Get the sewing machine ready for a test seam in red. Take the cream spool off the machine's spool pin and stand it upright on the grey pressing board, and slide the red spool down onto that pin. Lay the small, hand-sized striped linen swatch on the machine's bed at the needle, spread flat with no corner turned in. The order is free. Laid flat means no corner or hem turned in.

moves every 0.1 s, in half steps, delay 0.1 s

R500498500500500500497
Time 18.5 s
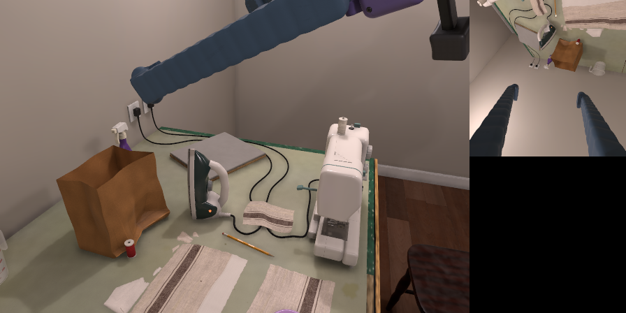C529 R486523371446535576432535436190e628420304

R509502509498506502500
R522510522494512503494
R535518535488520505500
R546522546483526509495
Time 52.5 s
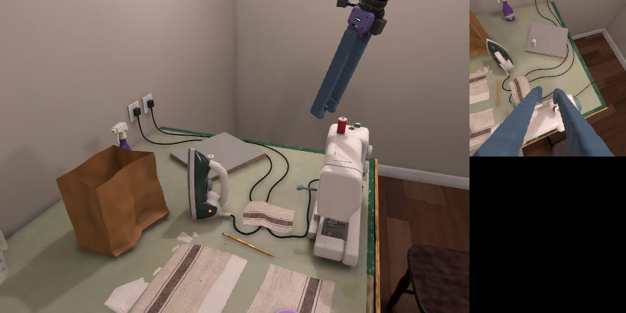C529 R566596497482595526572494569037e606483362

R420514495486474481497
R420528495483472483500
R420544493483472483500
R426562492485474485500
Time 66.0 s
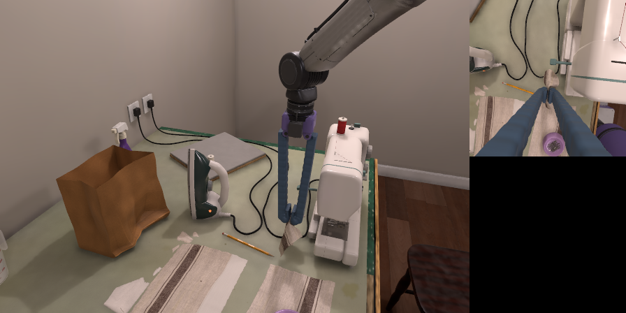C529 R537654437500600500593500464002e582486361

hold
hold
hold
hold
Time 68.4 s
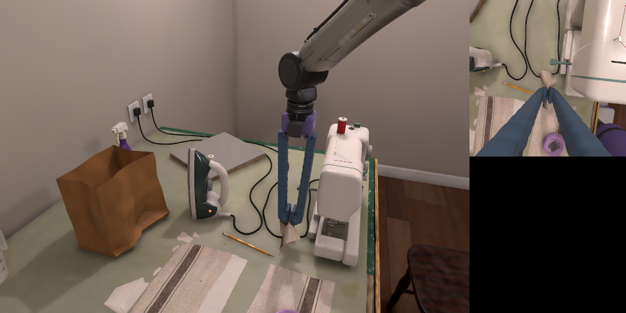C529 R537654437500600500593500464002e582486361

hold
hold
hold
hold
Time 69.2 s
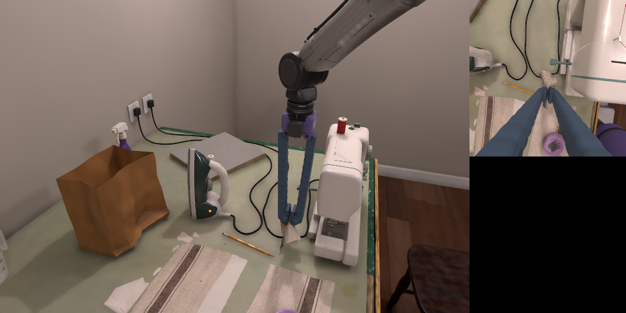C529 R537654437500600500593500464002e582486361

R525500490
R550502482
R562502477
R562504475
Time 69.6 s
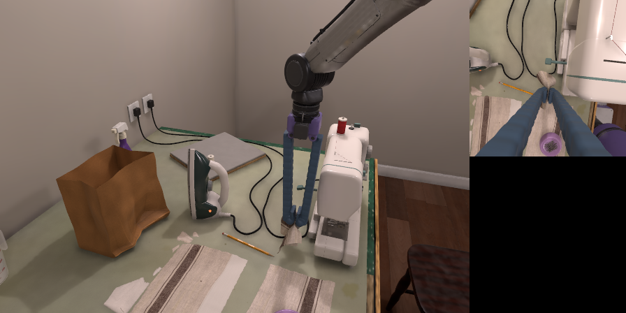C529 R542655435500600500593500464002e584485359

R560506475
R560504477
R558506479500500498500
R556508479
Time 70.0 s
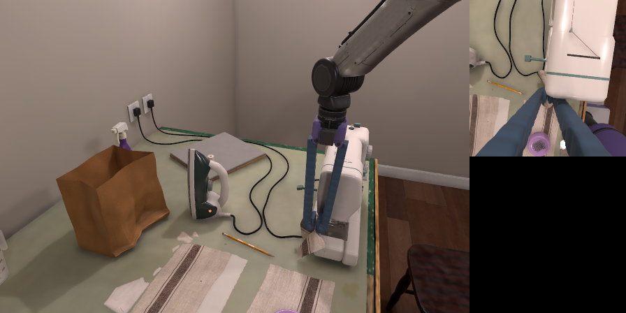C529 R555656430499600500593501464002e591482355

R552510478
R548512482
R544514484
R539518485
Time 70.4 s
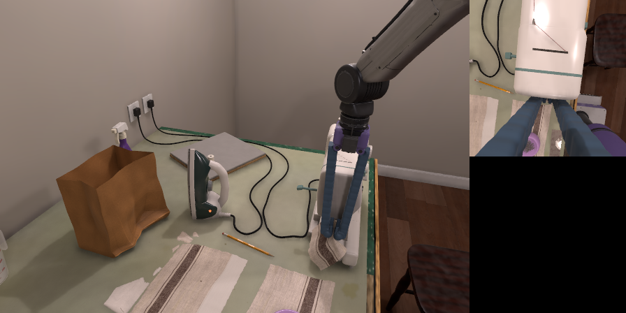C529 R567659426499600500593501464002e596480352

R533520487
R529522490
R521522494
R512520495
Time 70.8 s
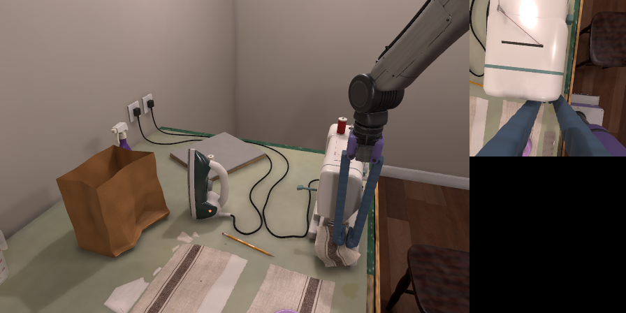C529 R574664423499600500593501464002e599480353

R506516499
R504512500
R502506500
hold
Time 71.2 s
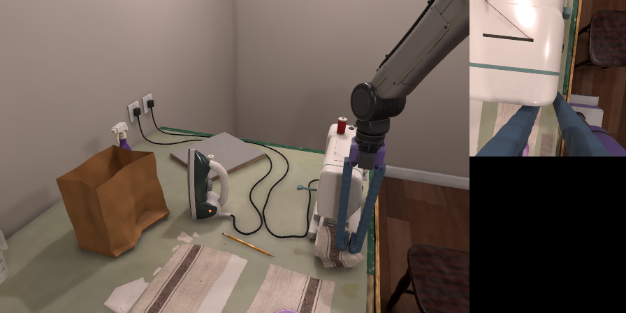C529 R576668423500600500593500464002e598481355

hold
hold
hold
hold
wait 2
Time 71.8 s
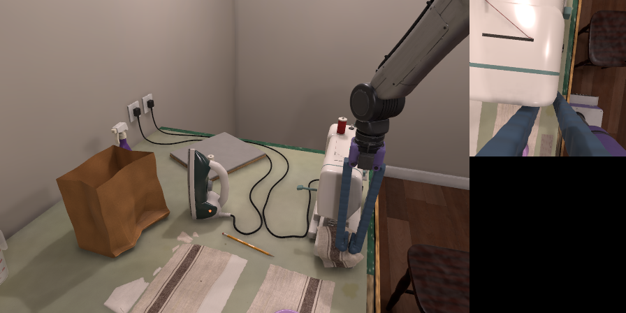C529 R576668423500600500593500464002e598481355

hold
hold
hold
hold
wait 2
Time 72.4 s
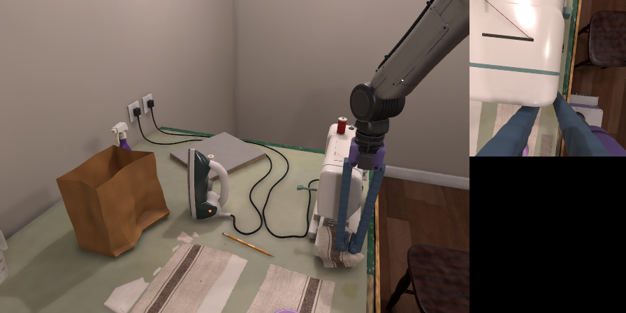C529 R576668423500600500593500464002e598481355

hold
hold
hold
hold
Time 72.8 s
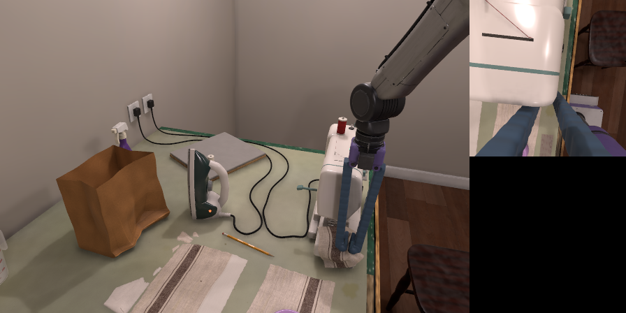C529 R576668423500600500593500464002e598481355

hold
hold
hold
hold
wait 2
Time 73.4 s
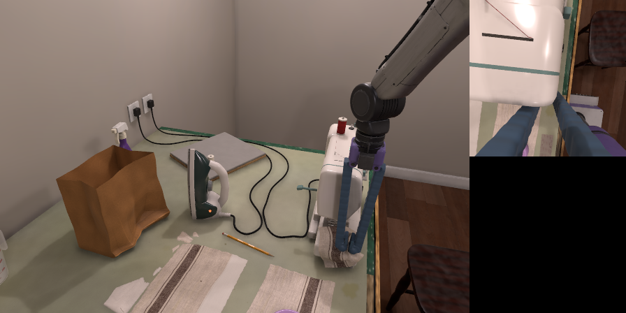C529 R576668423500600500593500464002e598481355

hold
hold
hold
hold
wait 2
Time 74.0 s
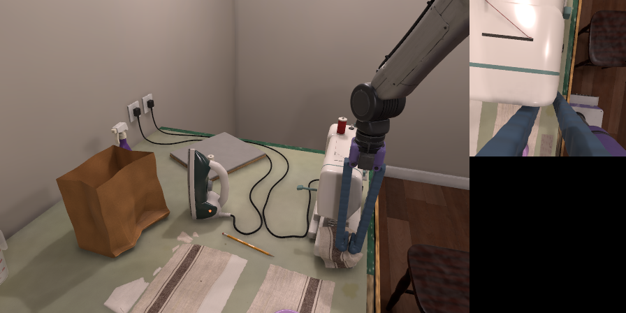C529 R576668423500600500593500464002e598481355

hold
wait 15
R498500502500500500516
R496498506500500500534
R493500507
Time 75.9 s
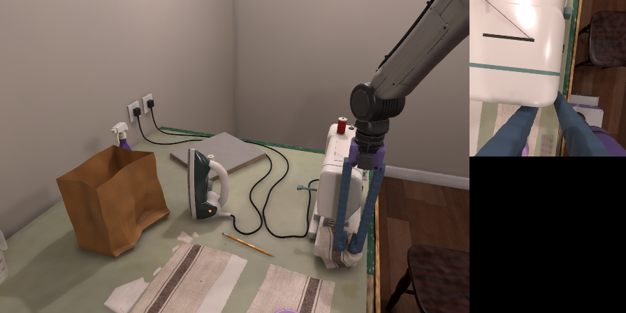C529 R576668423500600500593500464020e598481355

R494500505
R498498506509504493500
R503498506515506485500
R504498504519506484500
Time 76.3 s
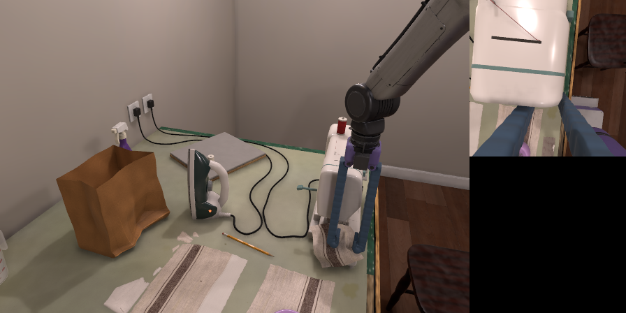C529 R575668424503600504593498462036e597481355

R505498508519506484500
R505498506519506484500
R503498508521506484500
R505498506521508484500
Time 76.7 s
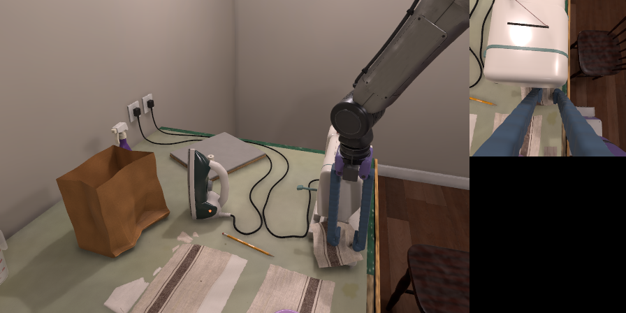C529 R576667426515597518590494458036e592479349

R505498506521508484500
R505498506521506484500
R505498506521506484500
R505500508521506484500
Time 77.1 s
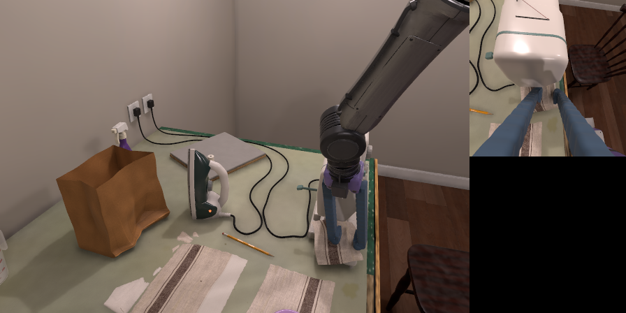C529 R577666427527591532587491452036e585480346

R505500508519506484500
R505500506521506484500
R505500508521506486500
R503500506521504486500
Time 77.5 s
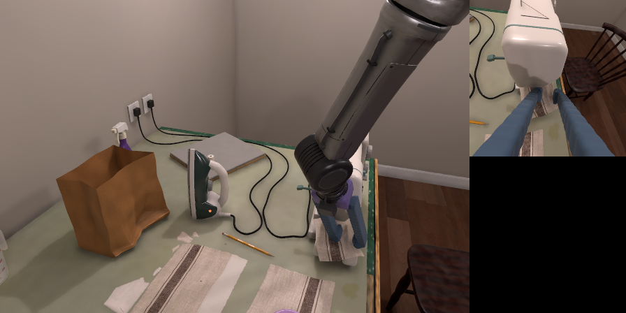C529 R577666428538581544584490446036e574483347

R505500508521504484500
R503500506521506484500
R505500508523506486500
R507500507521504486500
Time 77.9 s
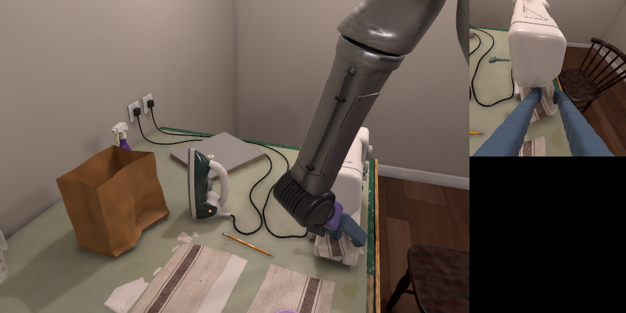C529 R578665430548569555580491441036e559490349

R505498506521502484500
R505498508519500484500
R505498506517500483500
R507498509511500489500
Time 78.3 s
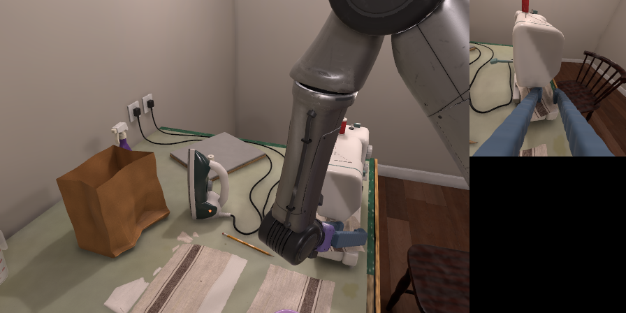C529 R579665431555554563579492439036e542500352

R503500508
R507500507
R507500507
hold
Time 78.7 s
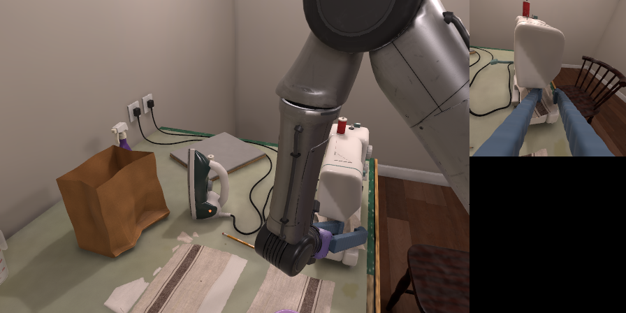C529 R580665433557550565578491439036e536505354

hold
hold
hold
R495494494
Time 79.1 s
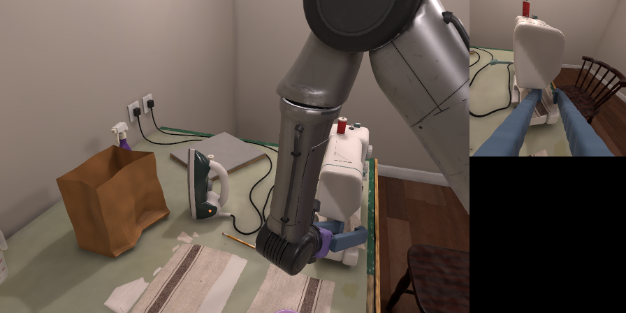C529 R580665433557550565578491439036e536505354

R485488483
R473482468
R461476457
R451468456494502500500
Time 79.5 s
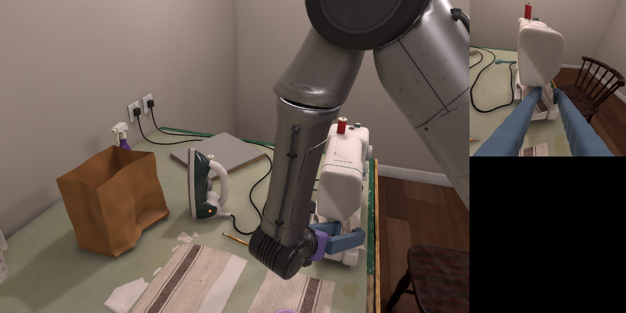C529 R575663428556550565579491439036e536504350

R445462461484502501500
R446458475474502502500
R451456488470500503500
R452458496468500503500
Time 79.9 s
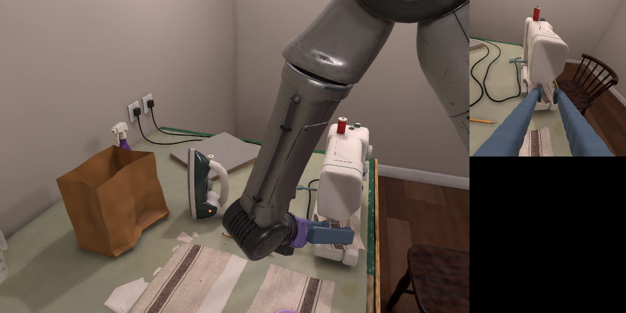C529 R563654421556559558579483440036e542495340

R452458496468500501500
R456462496472500502500
R464468497478500502500
R476476496484500501500
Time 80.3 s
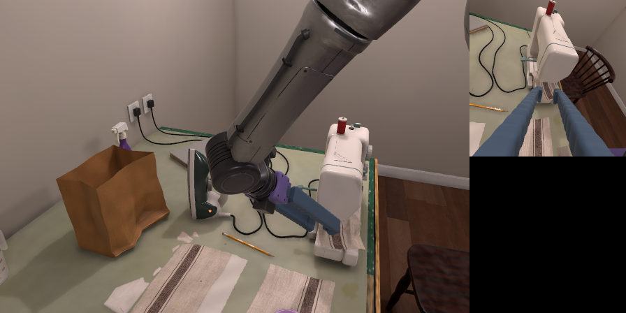C529 R553646420555572543579472446036e555488339

R484486497490500501500
hold
hold
hold
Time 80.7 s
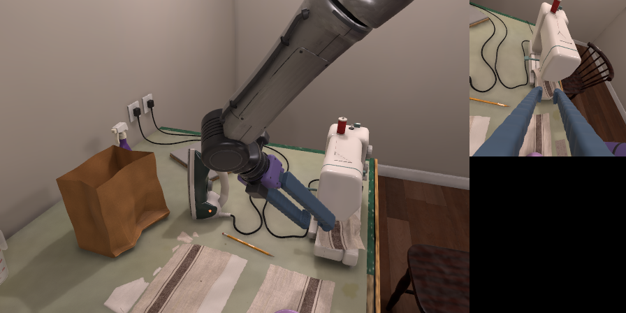C529 R550644420555575538579469448036e557487340

hold
hold
hold
hold
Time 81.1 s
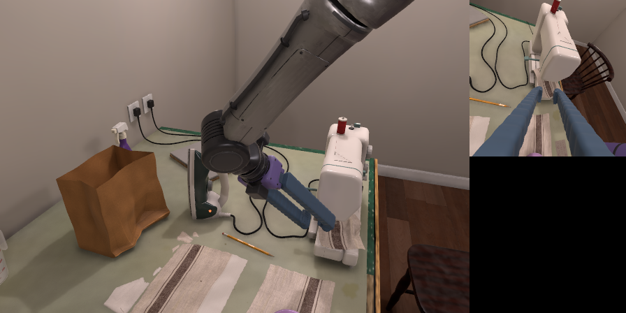C529 R550644420555575538579469448036e557487340

hold
hold
hold
hold
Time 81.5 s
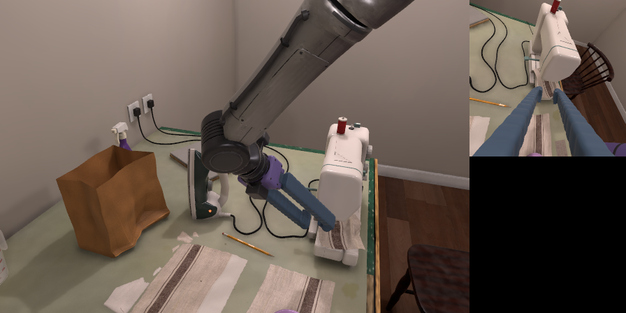C529 R550644420555575538579469448036e557487340

done
